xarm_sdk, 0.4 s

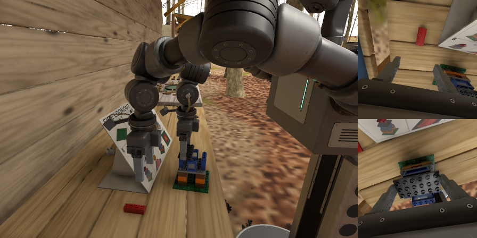R 485 32 893, 0 -1 -100, -14 -99 1, 95. L 597 201 922, 0 0 -100, -14 -99 0, 73. Base. Camera 490 664 1237, 3 -94 -34, -100 -4 1
right.set_servo_cartesian([485.1, 31.9, 893.5, 179.6, 0.2, -8.2])
right.set_gripper_position(733)
left.set_servo_cartesian([597.3, 201.2, 922.5, -179.9, 0.0, -8.2])
left.set_gripper_position(564)
base.move(0.0, 0.0, 0.0)

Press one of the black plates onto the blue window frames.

right.set_servo_cartesian([484.0, 30.8, 892.0, 179.6, 0.1, -8.7])
right.set_gripper_position(658)
left.set_servo_cartesian([597.1, 201.4, 922.5, -180.0, -0.1, -8.2])
